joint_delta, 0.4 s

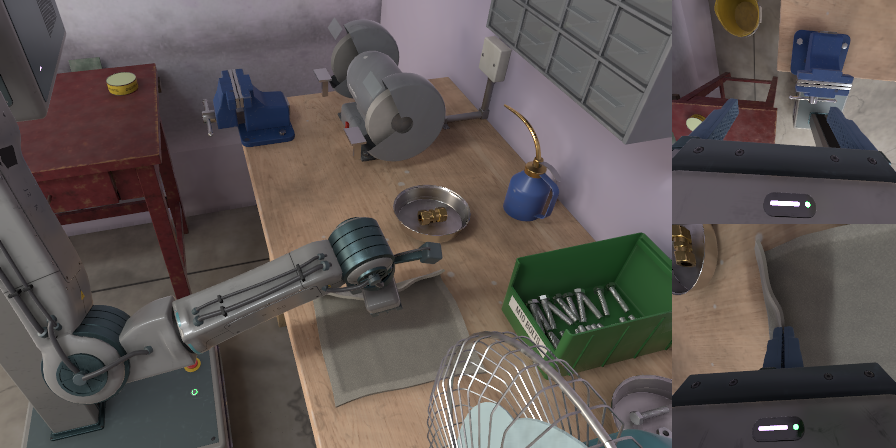R joints 12 26 96 45 -84 10, 592 -347 49, 36 33 -88, -3 -93 -36, 1. L joints -23 143 123 126 -43 29, 451 377 327, 0 0 -100, 0 -100 0, 110. Torso joints 881. Camera 360 -856 714, 20 70 -68, 96 -26 1

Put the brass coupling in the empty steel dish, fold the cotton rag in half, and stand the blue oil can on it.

R504489513315460453499 L500502500501501500500
